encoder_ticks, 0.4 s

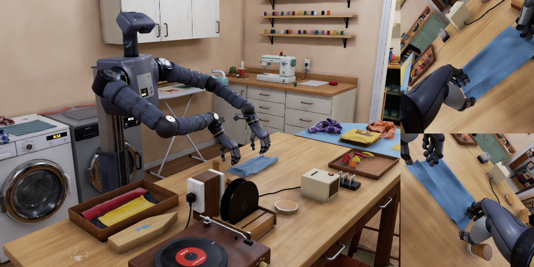R joints 60 3 -89 82 28 -80 84, 516 95 52, -8 0 -100, 100 0 -8, 41, tips 15 20 124, 21 76 125, 4 74 125, -13 74 122, -27 77 109. L joints 59 52 -80 82 69 -41 8, 597 290 52, -7 4 -100, -90 42 8, 39, tips 15 -20 124, 21 -74 125, 4 -74 125, -13 -74 121, -28 -76 109. Torso joints 816. Base. Camera 1129 -1518 734, -41 86 -30, 90 43 -2
2729,2080,1033,2978,2363,1134,3006,41,15,20,124,21,76,125,4,74,125,-13,74,122,-27,77,109,2723,2643,1139,2982,2828,1580,2141,39,15,-20,124,21,-74,125,4,-74,125,-13,-74,121,-28,-76,109,816,0,0,2048

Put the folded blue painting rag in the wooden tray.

2749,2060,1073,2911,2348,1093,3048,41,15,19,124,21,75,125,4,74,125,-13,75,122,-28,77,109,2746,2606,1163,2934,2814,1572,2174,40,15,-21,124,21,-75,125,4,-74,125,-13,-74,121,-28,-77,109,816,0,0,2048
